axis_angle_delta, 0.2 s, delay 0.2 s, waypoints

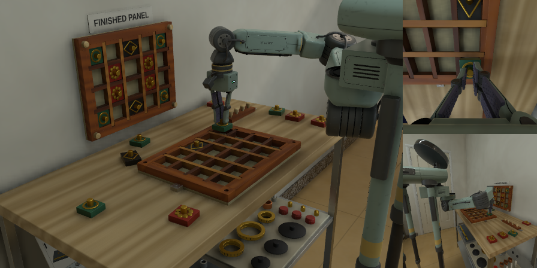R 651 -69 77, 0 0 -100, 100 -1 0, 12. Base. Camera -95 995 548, 57 -73 -38, -79 -61 -3

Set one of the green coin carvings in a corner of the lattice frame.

position: -0.1 -0.1 -0.5; gripper: 0.1
base: 0.0 0.0 0.0
